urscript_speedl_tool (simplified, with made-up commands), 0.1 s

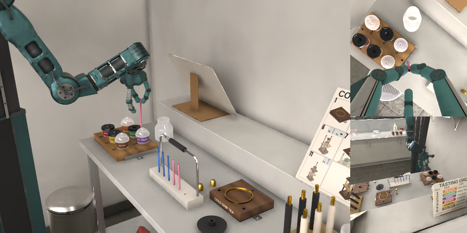R -153 496 1455, 12 94 31, 64 16 -75, 35, tips 0 -10 153, 10 6 154, -48 28 152. Base. Camera 736, -1 36 93, 100 3 0

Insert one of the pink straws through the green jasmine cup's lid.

speedl(in_tool([0.080, -0.226, 0.136, 0.14, -0.05, -0.46]), a=5)
rq_move(220)
set_thumb([0.000, 0.000, 0.000])
set_index([0.000, 0.000, 0.000])
set_middle([0.000, 0.000, 0.000])
set_base([0.000, 0.000, 0.00])
